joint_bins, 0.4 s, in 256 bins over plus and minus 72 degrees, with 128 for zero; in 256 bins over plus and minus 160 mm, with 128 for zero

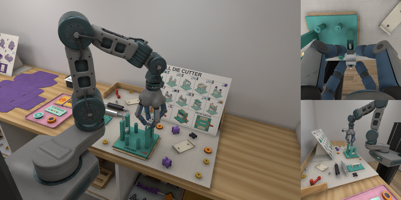R joints 6 40 -9 133 1 58 87, 394 -197 166, -2 0 -100, -70 -72 1, 33, tips 0 -26 157, 25 0 157, 0 26 157, -26 0 157. Torso joints 578. Base. Camera -269 -471 711, 78 33 -52, 42 -91 5

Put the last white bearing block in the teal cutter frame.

128 129 129 131 127 123 128 28 128 128 128 128 128 128 128 128 128 128 128 128 128 128 128 128
